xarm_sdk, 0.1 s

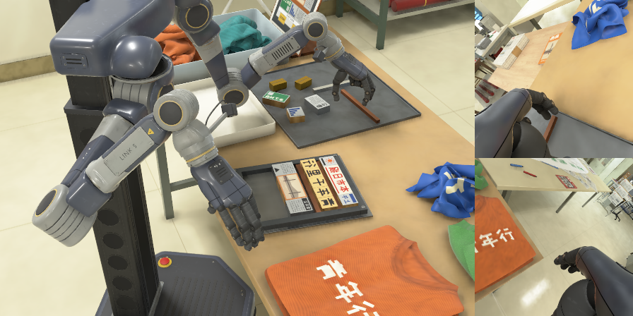R 302 -440 266, 0 0 -100, 82 -57 0, 96, tips 15 -12 123, 21 106 124, 4 106 125, -13 107 122, -28 104 102. L 514 296 97, 0 -1 -100, -99 11 0, 64, tips 16 -7 124, 24 -86 125, 6 -86 125, -10 -40 66, -21 -40 60. Base. Camera 475 -1293 1063, -15 79 -60, 99 16 -4
right.set_servo_cartesian([302.4, -439.8, 266.0, -179.9, -0.2, 55.1])
right.set_gripper_position(850)
right.move_thumb(15.0, -12.1, 123.1)
right.move_index(21.1, 105.7, 124.2)
right.move_middle(4.0, 106.3, 125.3)
right.move_ring(-12.5, 106.7, 121.6)
right.move_little(-28.1, 104.4, 102.2)
left.set_servo_cartesian([514.0, 296.0, 97.0, -180.0, -0.5, -96.3])
left.set_gripper_position(570)
left.move_thumb(15.6, -6.7, 124.0)
left.move_index(24.1, -86.0, 125.2)
left.move_middle(6.2, -86.2, 125.3)
left.move_ring(-9.8, -40.1, 66.0)
left.move_little(-21.0, -39.6, 59.5)
base.move(0.0, 0.0, 0.0)

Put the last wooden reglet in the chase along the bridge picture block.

right.set_servo_cartesian([302.3, -439.9, 266.0, -179.9, -0.2, 55.1])
right.move_ring(-12.6, 106.7, 121.6)
left.set_servo_cartesian([525.5, 337.9, 96.6, -180.2, 0.0, -80.3])
left.set_gripper_position(573)
left.move_thumb(15.4, -6.5, 124.0)
left.move_index(24.0, -86.1, 125.2)
left.move_middle(6.2, -86.3, 125.3)
left.move_little(-20.8, -39.6, 59.7)
base.move(0.1, -0.1, 0.0)
